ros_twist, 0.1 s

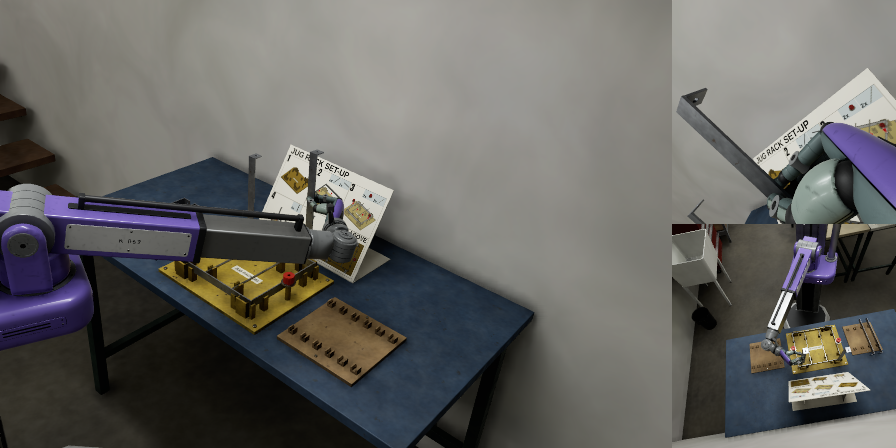R 776 92 258, -34 94 -4, 94 34 7, 0, tips 15 40 122, 21 54 121, 4 53 123, -13 52 119, -28 75 108. Base. Camera -5 -1280 1105, 46 73 -50, 87 -49 9

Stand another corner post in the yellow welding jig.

twist: {linear: {x: 0.018, y: -0.022, z: -0.043}, angular: {x: 0.11, y: -0.03, z: 0.06}}
gripper: {position: 0.000}
thumb: {thumb_x: 0.000, thumb_y: 0.000, thumb_z: 0.000}
index: {index_x: 0.000, index_y: 0.000, index_z: 0.000}
middle: {middle_x: 0.000, middle_y: 0.000, middle_z: 0.000}
ring: {ring_x: 0.000, ring_y: 0.000, ring_z: 0.000}
little: {little_x: 0.000, little_y: 0.000, little_z: 0.000}
cmd_vel: {linear: {x: 0.000, y: 0.000}, angular: {z: 0.00}}
